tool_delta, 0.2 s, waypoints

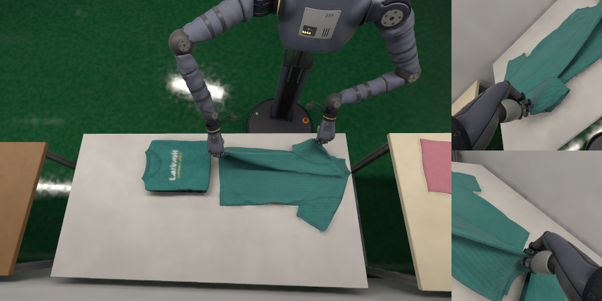R -89 1165 412, 9 99 -5, 5 -6 -100, 0, tips 16 46 124, 22 57 127, 3 48 126, -13 47 122, -28 48 109. L 393 1212 489, 0 100 0, 15 0 99, 0, tips 13 -53 122, 23 -56 127, 3 -46 125, -13 -47 122, -28 -49 109. Base. Camera 2107, -6 94 34, 100 6 0

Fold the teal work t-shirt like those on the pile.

R501486491501500500500t505537478i497473488m503488493 L500504470500500506501t507469481i495530486m503509495l500500500 B500500500
